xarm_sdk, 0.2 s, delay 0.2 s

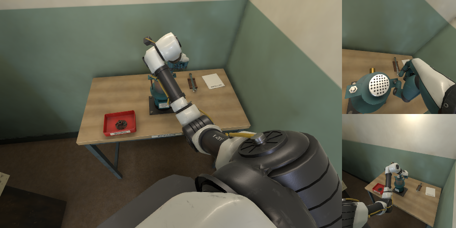R 538 -418 238, 10 5 -99, 42 -91 0, 4, tips 18 33 104, 18 61 105, 6 44 73, -10 40 65, -21 39 59. Base. Head -36 54. Camera 54 -48 732, 47 -35 -81, -59 -81 0
arm.set_servo_cartesian([538.5, -417.9, 238.4, 180.0, -6.1, 25.1])
arm.set_gripper_position(36)
arm.move_thumb(17.6, 33.4, 104.3)
arm.move_index(18.2, 61.4, 105.4)
arm.move_middle(6.5, 43.5, 73.4)
arm.move_ring(-9.7, 40.2, 65.1)
arm.move_little(-21.0, 39.2, 58.8)
base.move(0.0, 0.0, 0.0)
head.move(-36.1, 53.5)

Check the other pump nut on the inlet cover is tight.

arm.set_servo_cartesian([550.8, -398.2, 257.2, 180.1, -1.4, 35.2])
arm.set_gripper_position(53)
arm.move_thumb(17.9, 31.0, 106.2)
arm.move_index(17.8, 62.9, 107.6)
arm.move_middle(6.5, 43.5, 74.5)
arm.move_ring(-9.7, 40.3, 66.6)
arm.move_little(-21.2, 39.2, 58.5)
